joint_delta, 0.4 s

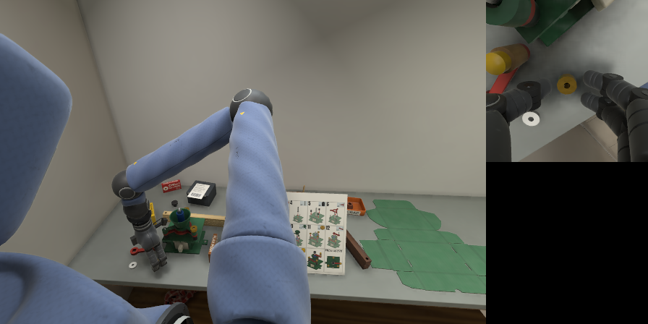R joints 105 -6 -114 114 -61 4 -28, 498 205 33, 0 -1 -100, -57 -82 1, 38, tips 0 -31 177, 15 29 178, -15 29 178. Torso joints 683. Base. Camera 10 -239 798, 84 16 -51, 19 -98 -1

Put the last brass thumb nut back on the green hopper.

R490497492495503489497500t500500500i500500500m500500500 B500500500
